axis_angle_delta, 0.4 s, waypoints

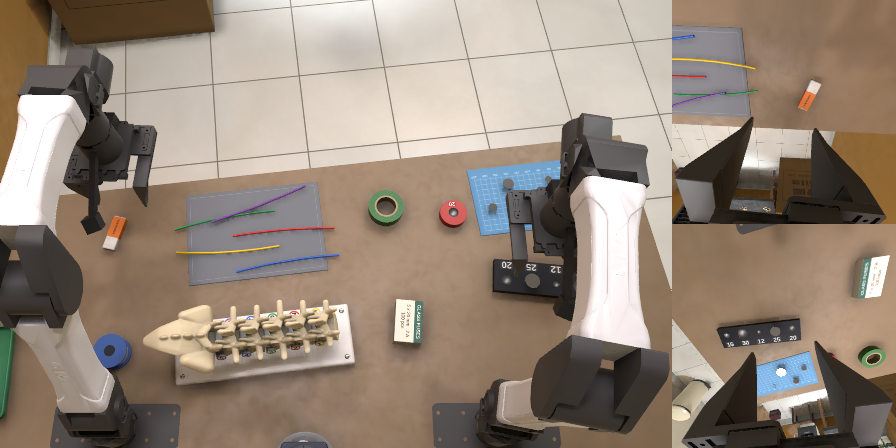R 264 -350 167, -2 -1 -100, 2 100 -1, 75. L 397 295 124, -1 -3 -100, 5 100 -3, 75. Camera -1 -44 1034, 36 0 -93, 0 -100 0

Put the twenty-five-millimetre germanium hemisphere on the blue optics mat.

right position: 0.5 -0.3 -0.8; rotation: -0.19 -0.94 0.27 0.3; gripper: 5.0
